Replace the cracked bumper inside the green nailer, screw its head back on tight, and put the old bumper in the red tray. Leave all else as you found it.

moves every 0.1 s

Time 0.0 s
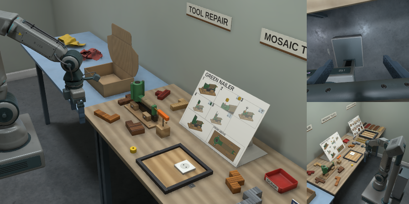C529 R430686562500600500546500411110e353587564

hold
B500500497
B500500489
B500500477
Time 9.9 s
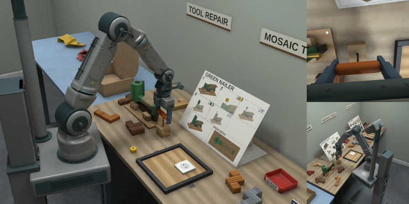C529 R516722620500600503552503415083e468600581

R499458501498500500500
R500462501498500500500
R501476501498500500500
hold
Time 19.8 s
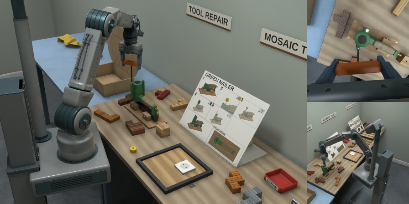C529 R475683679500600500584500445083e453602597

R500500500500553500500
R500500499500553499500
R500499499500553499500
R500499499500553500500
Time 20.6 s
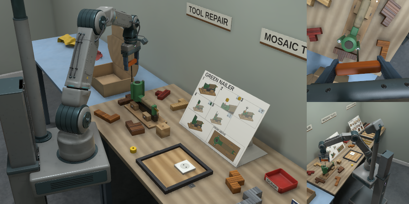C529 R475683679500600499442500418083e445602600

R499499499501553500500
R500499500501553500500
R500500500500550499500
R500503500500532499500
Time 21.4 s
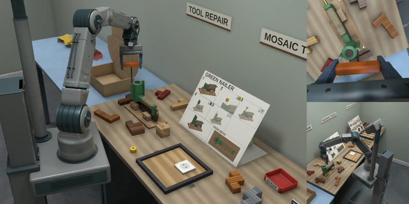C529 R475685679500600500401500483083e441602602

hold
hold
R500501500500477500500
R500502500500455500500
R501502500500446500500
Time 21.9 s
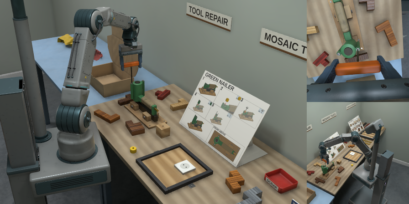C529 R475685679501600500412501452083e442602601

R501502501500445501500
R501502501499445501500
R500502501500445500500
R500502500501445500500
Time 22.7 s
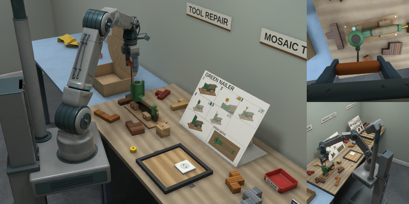C529 R475685679500600500554500416083e451602598

R500502501500445501500
R500502501500445501500
R500502500501445501500
R500502500501445500500
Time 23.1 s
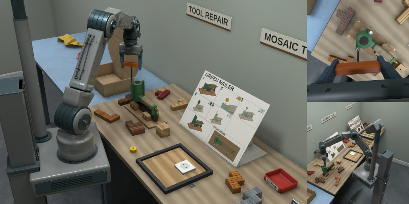C529 R475685679500600500598500481083e455603597

R500502500500445500500
R500502500500445500500
R500502500500445501500
R500502500500445501500
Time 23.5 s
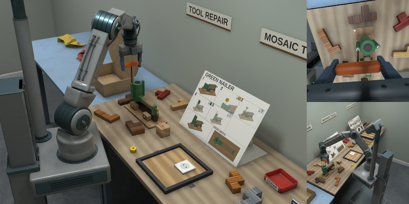C529 R475685679500600500581500559083e460604595

R500502500500445501500
R500502500500445500500
R500502499500445500500
R500502499500445501500
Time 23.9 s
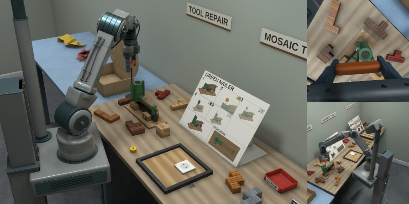C529 R475685679501600500512500599083e465605594

R501502499500445501500
R501502500500445501500
R501501500500450500500
R500497499500473500500
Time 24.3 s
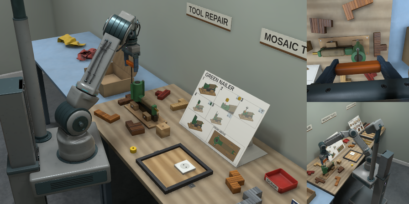C529 R475685679500600500438500578083e471608593

R500494499500500500500
R500493499500526500500
R500497500500544500500
R500499501500552500500
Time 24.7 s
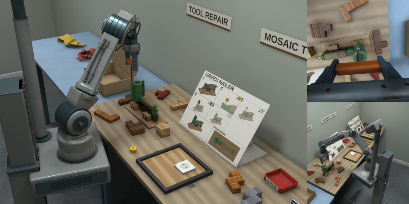C529 R475683679500600500464500593083e469606593

R500500501500553499500
R500500500500553499500
R500499500500553500500
R500499500500554500500
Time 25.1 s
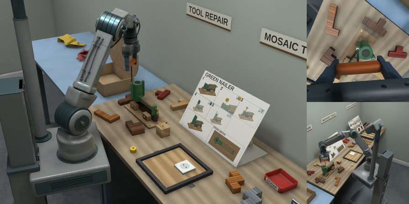C529 R475683679500600500542500591083e463604594

R500500500500554500500
R500500500500553500500
R500500500500553500500
R500499500500553500500
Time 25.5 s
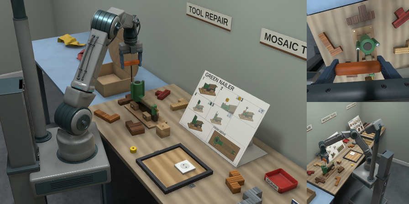C529 R475683679500600500595500533083e458603595

R500499500500553500500
R501500500500554499500
R501500500500554499500
R500500500500553500500
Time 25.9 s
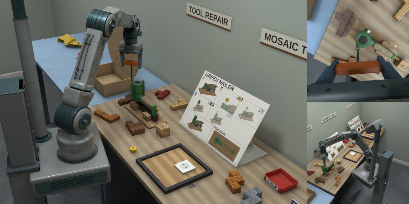C529 R475683679500600500589500454083e453602597

R500500499500553500500
R500500499500553500500
R500499500500553500500
R500499500500554500500
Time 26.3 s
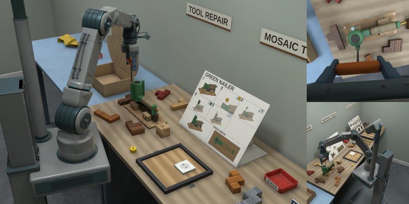C529 R475683679500600500529500404083e449602598

R500500499500554500500
R500500499500553499500
R500500499500553499500
R500500500500553500500
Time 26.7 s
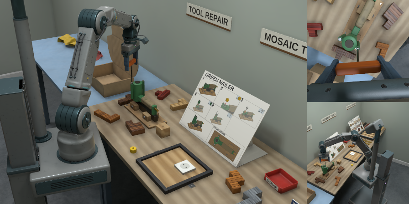C529 R475683679500600500451500413083e445602600

R500499499500553500500
R500499499500554499500
R499500499500550499500
R500503500500531500500
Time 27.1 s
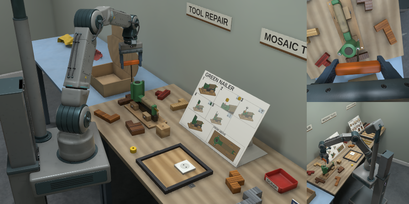C529 R475683679500600500404500473083e441602601

R500505500500511500500
R501505500
R500504500
hold
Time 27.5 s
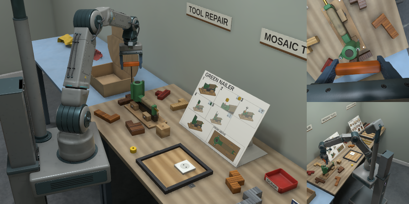C529 R475685679500600500402500483083e441602602

hold
R500502500500477500500
R500502500500455500500
R501502500500446501500
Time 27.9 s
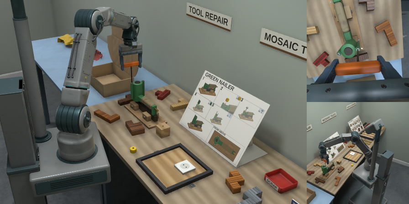C529 R475685679501600500412501452083e442602601

R501502500500445501500
R501502500500445500500
R500502500500445500500
R500502501500444500500
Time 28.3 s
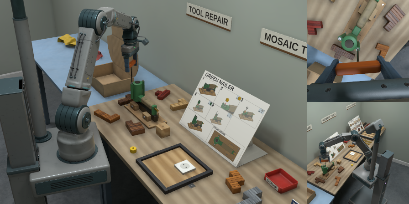C529 R475685679501600500474500403083e447602599

R500502501500444501500
R500502501500445501500
R500502501500445500500
R500502501500445500500
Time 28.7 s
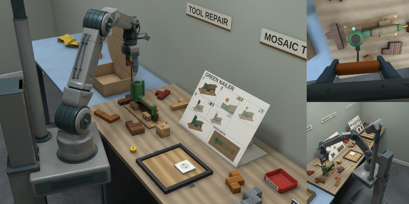C529 R475685679500600500553500415083e451602598

R500502500500444501500
R500502500500444501500
R499502500500445501500
R499502500500445500500
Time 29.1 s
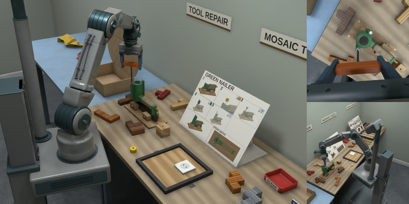C529 R475685679500600500598500481083e456603597

R499502500500444501500
R500502500500444501500
R500502500500445501500
R500502500500445501500
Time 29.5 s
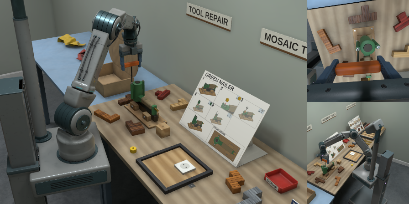C529 R475685679500600500581500559083e461604595

R499502500500445501500
R500502499500445500500
R500502499500444501500
R500502499500444501500
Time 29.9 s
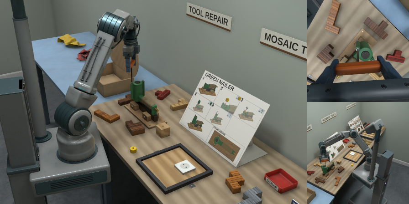C529 R475685679500600500512500599083e466606594

R500502499500445501500
R500502499500445501500
R500501499500449500500
R500497499500472500500
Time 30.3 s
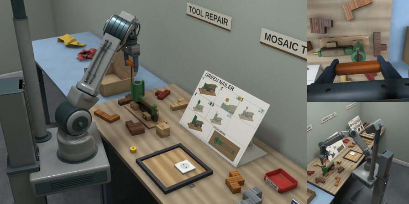C529 R475684679500600500438500578083e472608593

R501494499500500500500
R500493500499526500500
R499497500500544500500
R499499501500552500500
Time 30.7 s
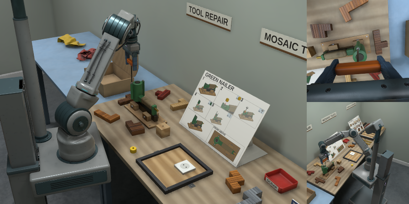C529 R475683679500600500464500593083e469607593

R500499500500553500500
R500500500500553500500
R500500500500553499500
R500500500500553499500
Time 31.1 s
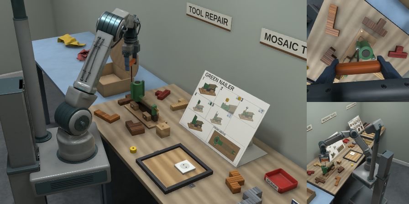C529 R475683679500600500542500591083e463604594

R500500500500553500500
R500499500500554500500
R500499500500554500500
R500500500500553500500
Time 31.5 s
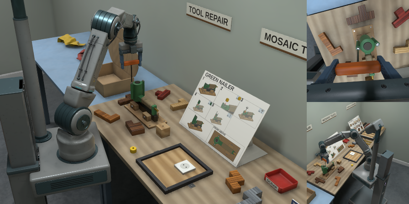C529 R475683679500600500595500532083e458603595

R501500500500553500500
R501499500500553499500
R500499500500553499500
R500500500500554500500
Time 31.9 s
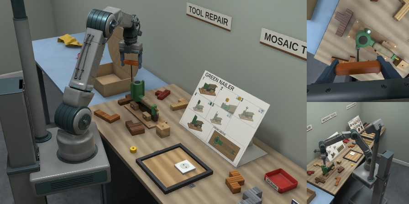C529 R475683679500600500589500455083e454602597

R500500499500554500500
R500500499500553500500
R500500499500553500500
R500500500500553500500
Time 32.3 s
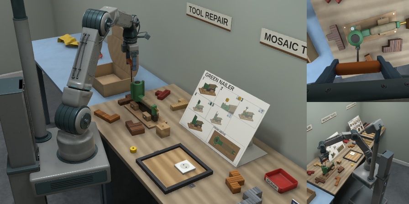C529 R475683679500600500529500404083e450602598

R500499500500553499500
R500499499500554499500
R500500499500554499500
R500500499500553500500
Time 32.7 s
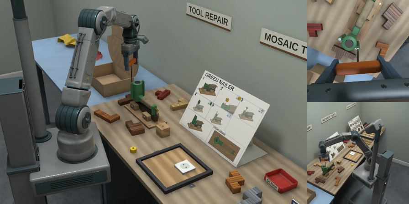C529 R475683679501600500451500413083e445602600

R500500500501553500500
R500499500500553499500
R500500499500550499500
R499503500500531500500
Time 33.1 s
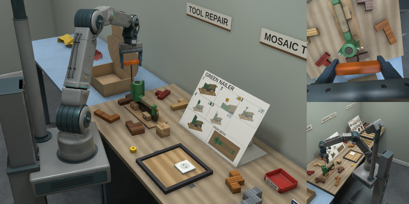C529 R475683679501600500404500473083e442602601

R500505499500511500500
R501505500
R500504500
R500503500500500500500
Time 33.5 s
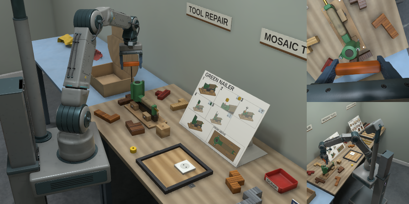C529 R475685679500600500402500483083e441602602

hold
hold
R500502500500477500500
R500502500500454500500
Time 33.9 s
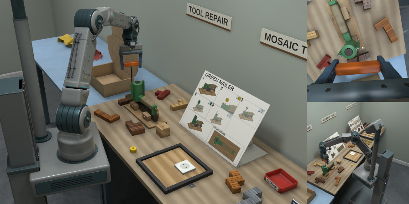C529 R475685679501600500408501461083e442602601

R501502500500446500500
R501502500500445501500
R501502501499445501500
R500502501500445500500
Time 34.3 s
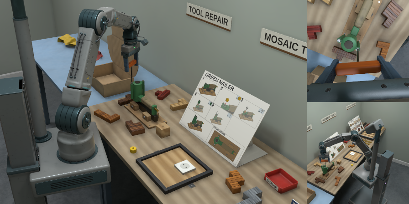C529 R475684679500600499464500407083e446602600

R500502500500444500500
R500502500500444500500
R500502501500445501500
R500502501500445501500
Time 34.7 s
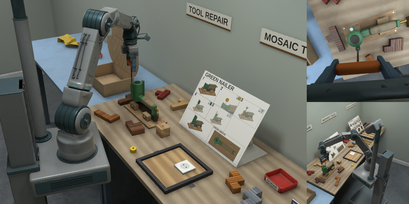C529 R475684679500600500544500410083e450602598

R500502501500444500500
R500502500500444500500
R500502500500445501500
R500502500500445501500
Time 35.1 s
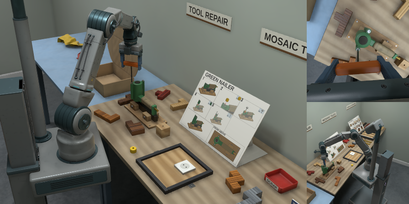C529 R475684679500600500596500471083e455603597

R500502500500445500500
R499502500500445500500
R500502500500444501500
R500502500500444501500
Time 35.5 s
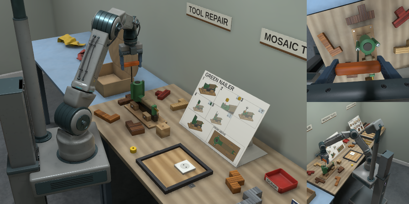C529 R475684679500600500586500550083e459604595

R500502500500445501500
R499502500500445500500
R500502499500444500500
R500502499500444501500
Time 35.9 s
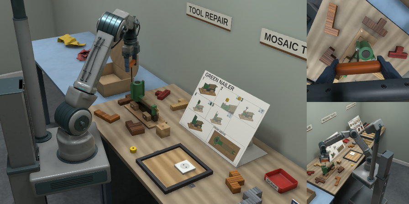C529 R475684679500600500522500598083e465605594

R500502499500445501500
R500502499500445501500
R500502499499445501500
R501501499499449500500
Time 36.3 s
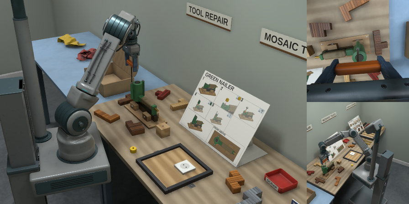C529 R475684679500600500445500583083e471607593

R501497499
R501494499500500500500
R500493499500526500500
R499496500500544500500
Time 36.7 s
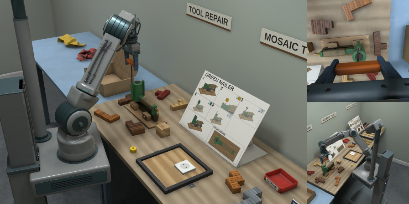C529 R475682679500600500455500589083e471607592

R499499501500552500500
R500500500500553499500
R500500500500553499500
R499499500500553500500
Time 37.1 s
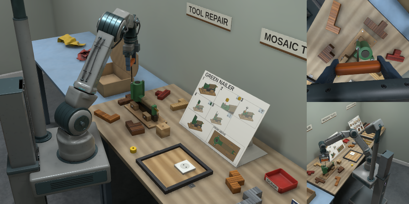C529 R475682679500600500533500595083e465605594

R500500500500553500500
R500500500500553500500
R500499500500554500500
R500499501500554500500
